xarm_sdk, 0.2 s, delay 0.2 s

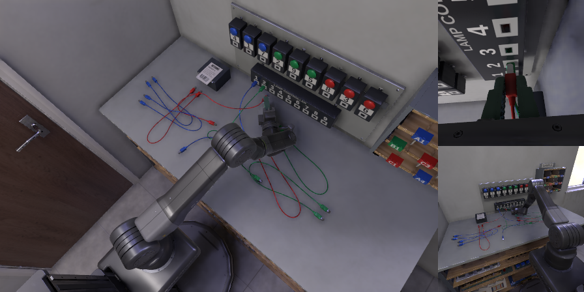R 819 71 87, 70 71 0, 0 0 -100, 13. Base. Camera 229 -345 1145, 25 37 -90, 66 -74 -12
arm.set_servo_cartesian([819.0, 71.4, 86.8, -90.2, -0.2, -44.7])
arm.set_gripper_position(100)
base.move(0.0, 0.0, 0.0)

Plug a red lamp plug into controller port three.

arm.set_servo_cartesian([834.0, 71.0, 86.5, -89.5, -0.1, -44.2])
arm.set_gripper_position(0)
